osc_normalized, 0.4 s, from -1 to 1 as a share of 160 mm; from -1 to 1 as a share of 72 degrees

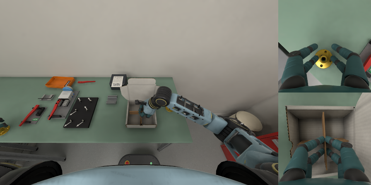R 387 -20 903, 12 36 -92, 99 -5 11, 0, tips 19 -6 129, 19 7 131, -19 7 131, -19 -5 130. L 301 822 887, 44 37 -82, 64 -77 0, 33, tips 19 25 131, 19 -25 131, -19 -24 131, -19 24 131. Base. Head 0 52. Camera 127 2 1432, 61 0 -79, 0 -100 0

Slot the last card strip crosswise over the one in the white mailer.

[-0.001, 0.008, -0.002, -0.003, 0.004, 0.004, 0.90, 0.000, -0.129, 0.052, 0.000, 0.201, 0.111, 0.000, 0.202, 0.110, 0.000, -0.188, 0.103, 0.000, 0.000, 0.000, 0.000, 0.000, 0.000, 0.41, 0.000, 0.000, 0.000, 0.000, 0.000, 0.000, 0.000, 0.000, 0.000, 0.000, 0.000, 0.000, 0.000, 0.000, 0.000, 0.000, 0.000]
